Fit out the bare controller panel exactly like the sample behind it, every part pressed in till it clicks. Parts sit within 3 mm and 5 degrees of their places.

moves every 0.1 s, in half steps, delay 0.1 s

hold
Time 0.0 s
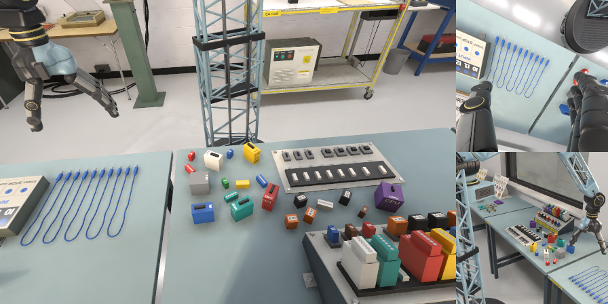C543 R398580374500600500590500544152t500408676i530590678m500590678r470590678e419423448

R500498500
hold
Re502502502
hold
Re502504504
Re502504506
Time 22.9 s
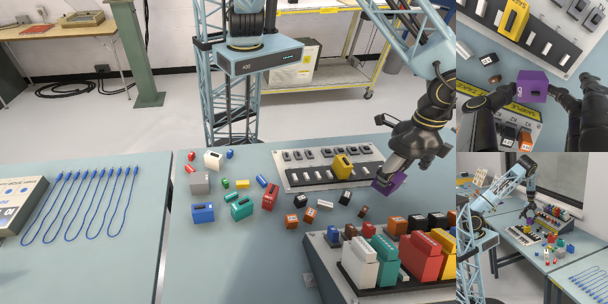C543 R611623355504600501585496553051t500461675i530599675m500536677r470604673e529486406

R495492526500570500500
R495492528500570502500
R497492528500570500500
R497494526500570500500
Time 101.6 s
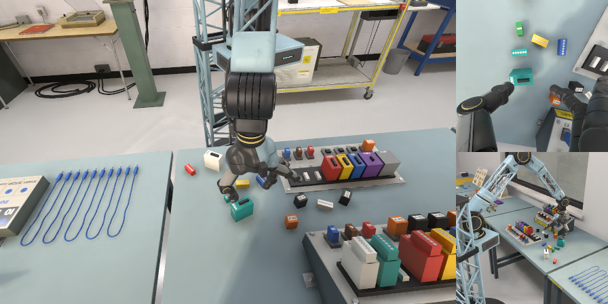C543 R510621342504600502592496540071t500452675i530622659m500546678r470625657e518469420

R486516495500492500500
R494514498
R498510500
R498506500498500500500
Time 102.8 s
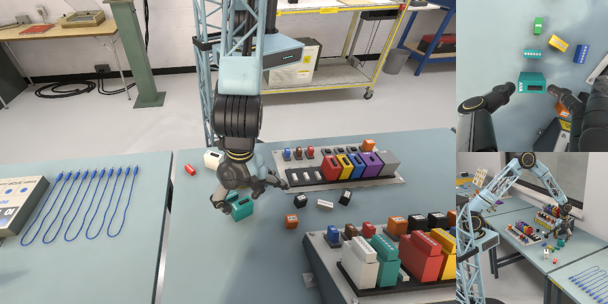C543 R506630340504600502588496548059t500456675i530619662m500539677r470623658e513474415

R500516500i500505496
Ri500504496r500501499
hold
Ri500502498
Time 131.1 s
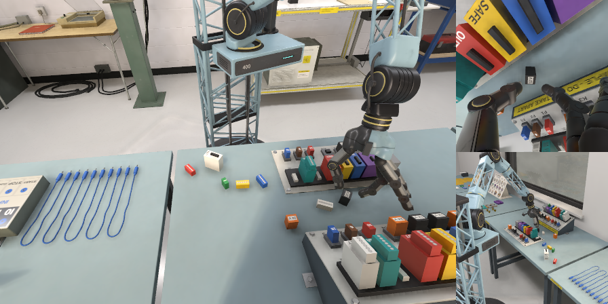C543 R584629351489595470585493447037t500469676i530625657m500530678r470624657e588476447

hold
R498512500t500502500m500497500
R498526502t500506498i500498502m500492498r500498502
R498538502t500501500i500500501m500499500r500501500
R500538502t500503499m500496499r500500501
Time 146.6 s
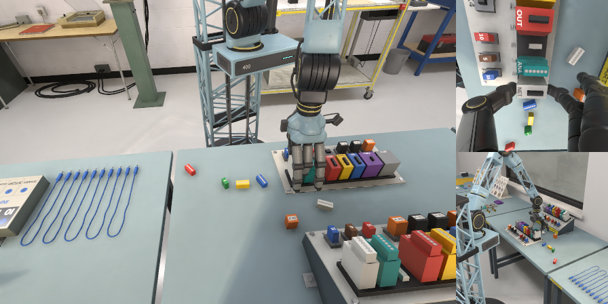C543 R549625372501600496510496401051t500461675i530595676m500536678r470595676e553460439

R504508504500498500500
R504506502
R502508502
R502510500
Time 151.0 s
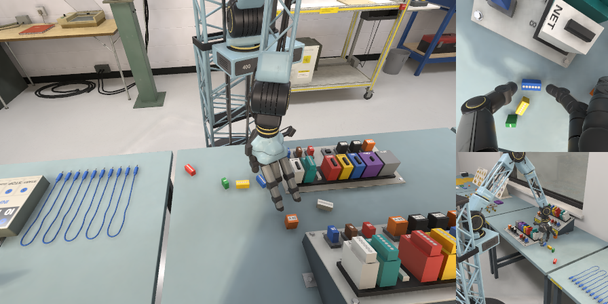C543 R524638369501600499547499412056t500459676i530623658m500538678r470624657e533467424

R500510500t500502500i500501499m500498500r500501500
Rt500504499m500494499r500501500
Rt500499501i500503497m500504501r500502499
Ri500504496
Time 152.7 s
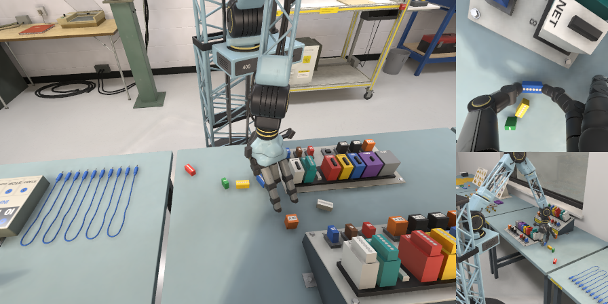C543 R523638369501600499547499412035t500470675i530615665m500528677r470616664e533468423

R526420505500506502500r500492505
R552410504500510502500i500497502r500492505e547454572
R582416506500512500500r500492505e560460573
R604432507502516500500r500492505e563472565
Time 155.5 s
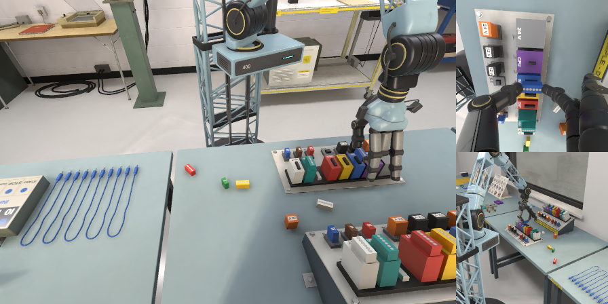C543 R597617375500600499510499401035t500470675i530606672m500528677r470596676e577464452

R500502502498500500500
R498506504
R498508504498500498500
R498508502498500498500
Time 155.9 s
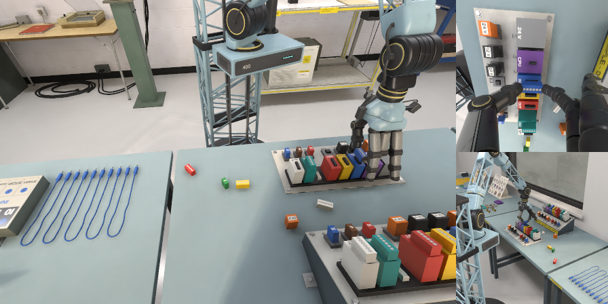C543 R597618375500600498510498401035t500470675i530606672m500528677r470596676e577464452

R498510500
R500514502
R500518500
R500518500
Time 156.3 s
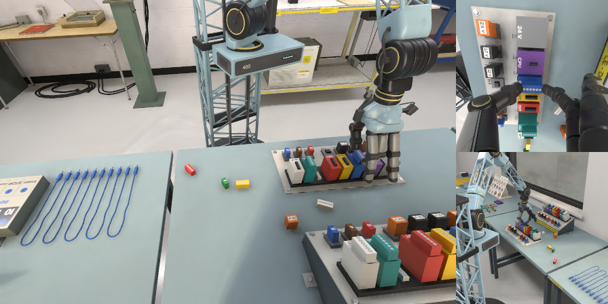C543 R597621376501600498510497401035t500470675i530606672m500528677r470596676e577464451

R500518500
R500518500
hold
hold
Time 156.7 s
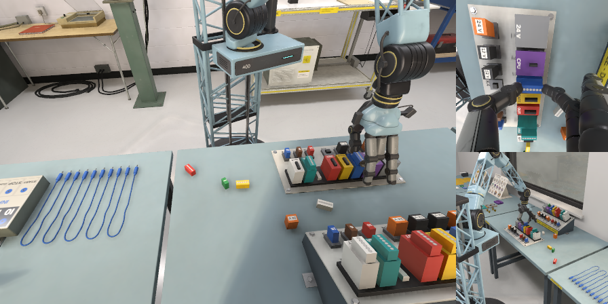C543 R597623375501600497510497401035t500470675i530606672m500528677r470596676e577466450

Rt500529489i500502499m500456480r500499501
hold
hold
R500510500t500515495i500500499m500476492
R500506500t500499500i500499501m500499500r500501499
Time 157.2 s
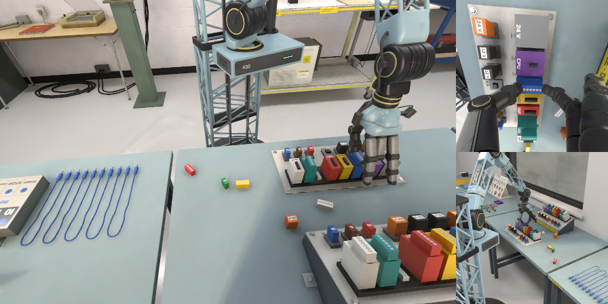C543 R597623375501600497510497401035t500470675i530607671m500528677r470595676e577466450

R500504500m500500501
Ri500498502m500501500
R500500500t500500499i500499501
R500492500t500499500
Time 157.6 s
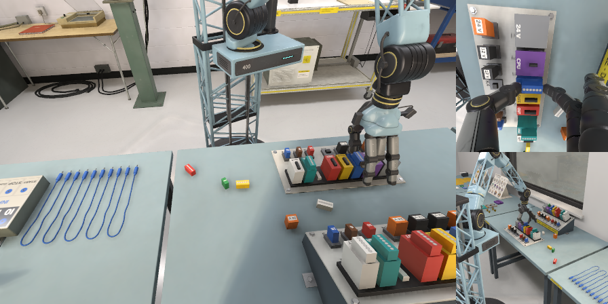C543 R597623375501600498510497401039t500468675i530607671m500531678r470596676e577466450

R498474500t500496500i500502499m500504500r500502499
R496458498500496502500t500491501i500509494m500508500r500514493
R479454481498478506500t500492501i500512491r500520488
R462464462499460512500t500495501i500508494m500504500r500519488
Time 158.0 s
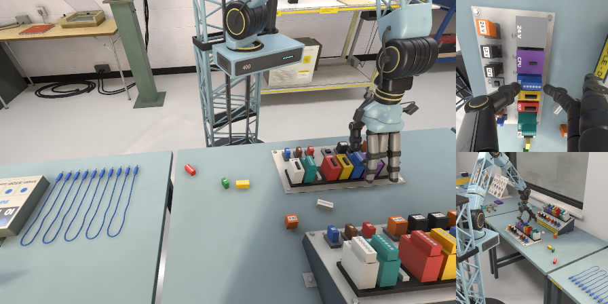C543 R597618375501600497511497401047t500464675i530608670m500535678r470600674e576463452

R447482444497446516500i500512490m500501500r500514489
R441498441495438518500i500511491r500509493
R439514441493436518500r500506495
R439528441491436516500i500505496
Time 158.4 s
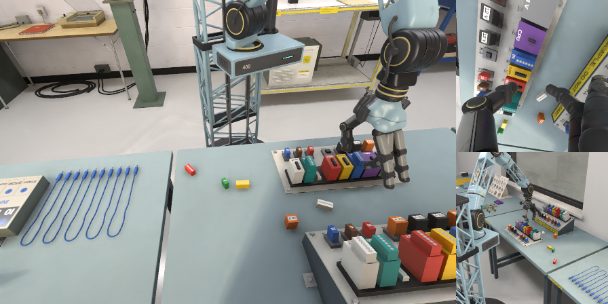C543 R588614366493600494544498410055t500460676i530618663m500538678r470621660e572463449

R439540441489436515500i500503497
R439548443487438515500
R448552450486444511500
R456552460486452509500
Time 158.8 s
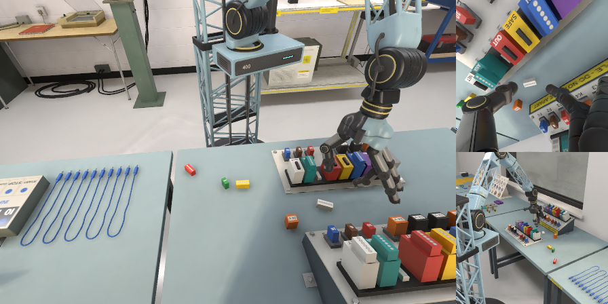C543 R575621353487598482579499439055t500460676i530624658m500538678r470624657e569467441

R467544470488464505500
R477534481492476502500
R488526491494488500500
R496518496496494500500
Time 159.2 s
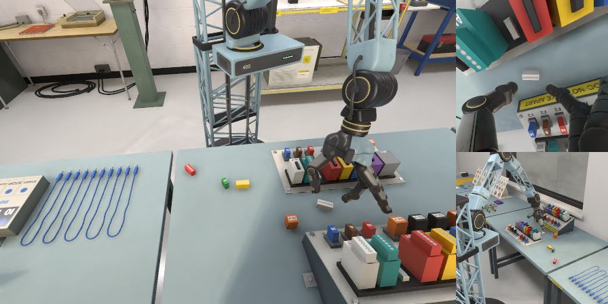C543 R568630346489596472593500462055t500460676i530624657m500538678r470624657e566471434

R498512498
R498508498
R498506500
R500504500
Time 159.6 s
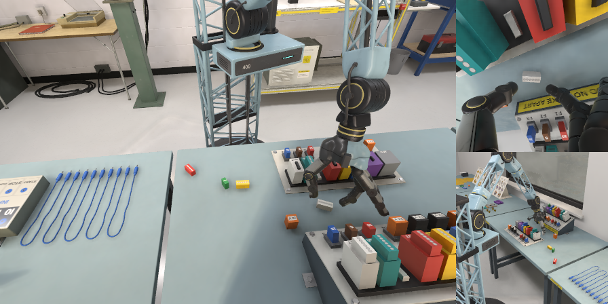C543 R567633346490595471594499465055t500460676i530624657m500538678r470624657e566472432

hold
hold
hold
R500508500t500502500m500498500
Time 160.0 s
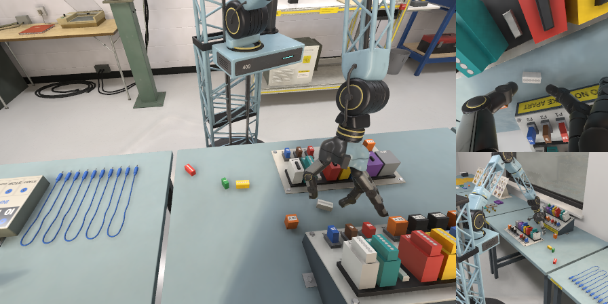C543 R567633346490595471593499465055t500460676i530624657m500538678r470624657e567473432

R500518502t500503499m500496499
R500528502t500510498i500495504m500486497r500496504
R500528502t500501500i500501500m500499500r500501499
R500520500r500501499
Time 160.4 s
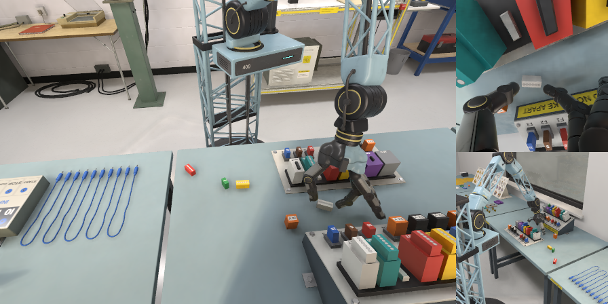C543 R567637346490595471593499464042t500465675i530622659m500530676r470623659e568475430

R500512500t500497501
hold
hold
hold
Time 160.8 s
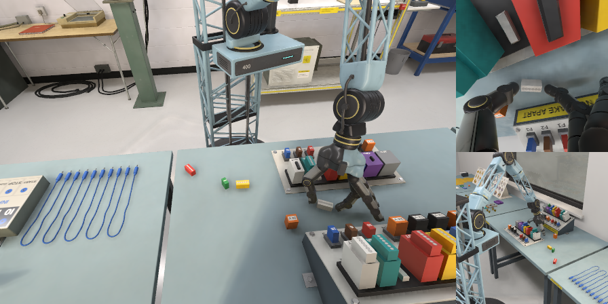C543 R567639346490595471593499464050t500462676i530625657m500535678r470624657e569477429

Rt500504500m500497500
Rt500505500m500494500
Rt500505500
Rt500505500m500496501
Rt500505500m500496500
Rt500506498i500499501m500491497r500499501
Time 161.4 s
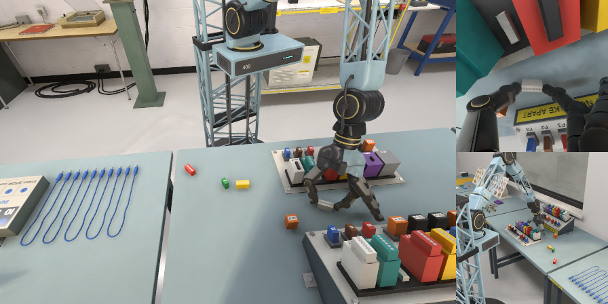C543 R567639346490595471593499464040t500468676i530625657m500530678r470624657e568477429

Rt500518494i500494505m500472489r500494505
Rt500529488i500493506m500457479r500493506
R500488500t500531487i500492506m500454477r500492506
R500468500t500532487i500492506m500453477r500492506
R498440502500506500500i500492506m500453476r500492506
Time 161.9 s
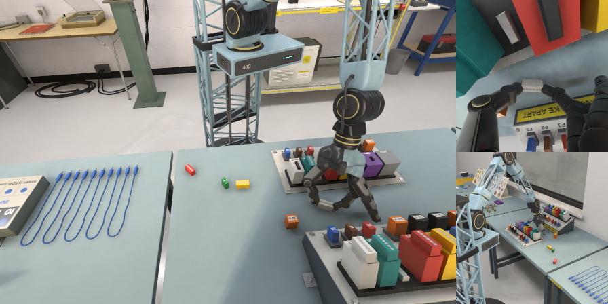C543 R567639346490595471593499464035t500470675i530618662m500528677r470618663e568476429

R494414508500518500500i500492505r500492505
R489404521500534500500i500492505r500492505e515450571
R480410535500552500500i500492505r500492505
R470432547500564502500i500492505r500492505
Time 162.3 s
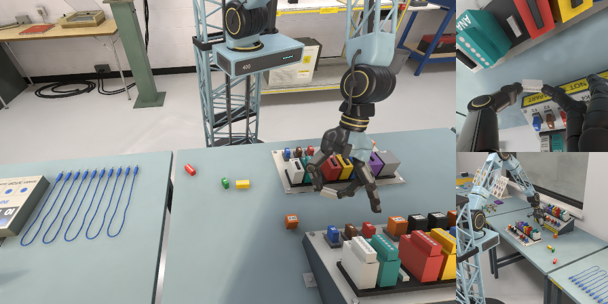C543 R566624348487595472589499454035t500470675i530608669m500528677r470607670e567467439

R465456554502570502500i500492504r500492504
R463472556502572502500i500493503r500495502
R463480558502572502500i500494503r500497501
R463488556502566502500r500497501
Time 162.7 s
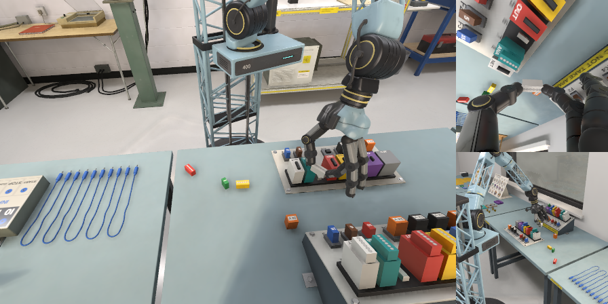C543 R559613358476595481559498419035t500470675i530598675m500528677r470598675e574463451

R466496552500560502500
R472506539500550502500
R481514527502536502500
R489520517502522500500
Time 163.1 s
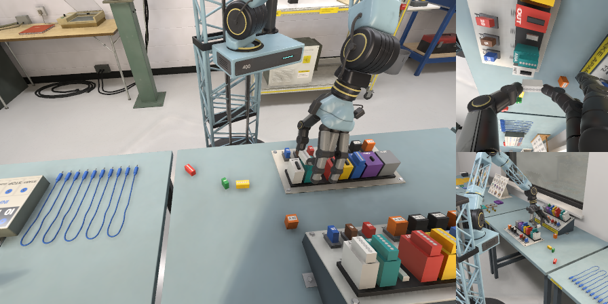C543 R552612368470595492521498402035t500470675i530595676m500528677r470595676e579464455

R492522508502512500500
R496520504
R500514502
R500508500
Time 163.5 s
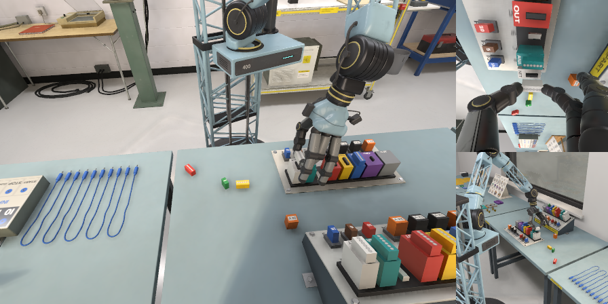C543 R551616371470595496510499401035t500470675i530595677m500528677r470595676e581467453

R500504500
R500504500
R500504500
hold
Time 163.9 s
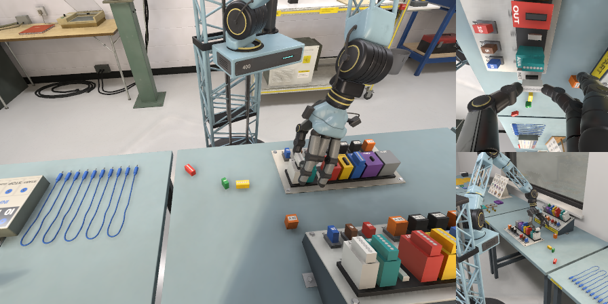C543 R551617371470595496510499401035t500470675i530595677m500528677r470595676e582467452

hold
hold
R500506500498500498500
R500514502
R498518502
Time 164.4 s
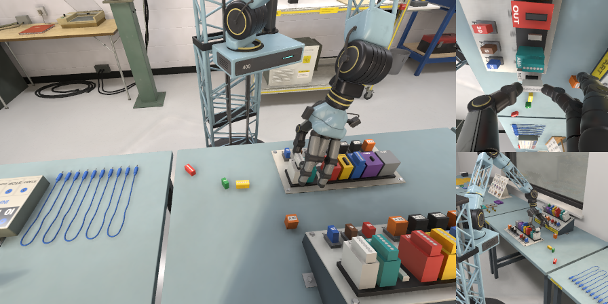C543 R551618371470595496510499401035t500470675i530595677m500528677r470595676e582468452

R498518502500500498500
R500516500
R500516500
R502518500
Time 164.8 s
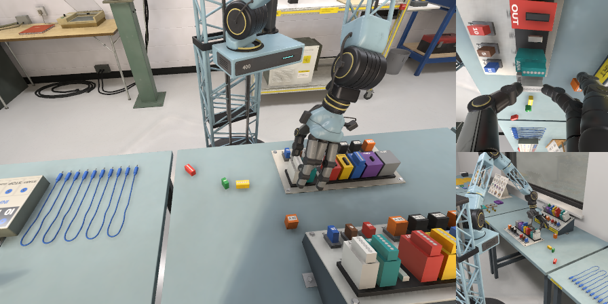C543 R550621371471596495510498401035t500470675i530595677m500528677r470595676e582469450

R500520500
hold
hold
hold
